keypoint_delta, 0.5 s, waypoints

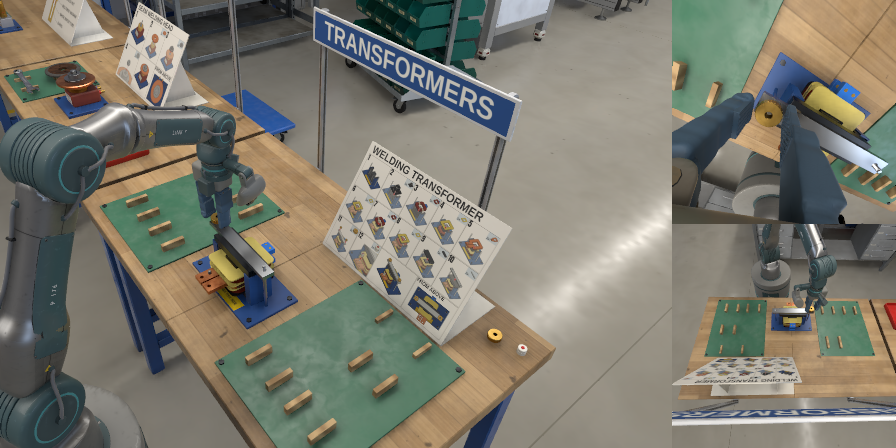R -233 796 971, 0 100 0, 80 0 -60, 38. Base. Camera 929, 3 63 77, 100 -4 0

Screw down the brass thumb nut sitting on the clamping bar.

R490501498533500505471500490 B500500500
